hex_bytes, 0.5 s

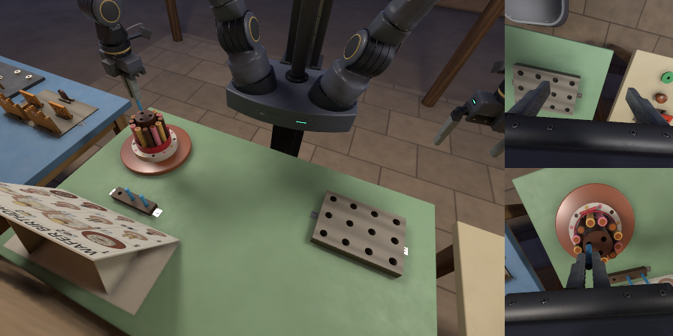R -328 436 616, -1 100 0, 82 0 -57, 9. L 503 394 394, 0 100 0, 96 0 -28, 110. Base. Camera 659, 2 78 62, 100 -3 0

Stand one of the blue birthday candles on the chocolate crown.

7ED7FA8347FD8117FFECA7FC800801800800800000800800800
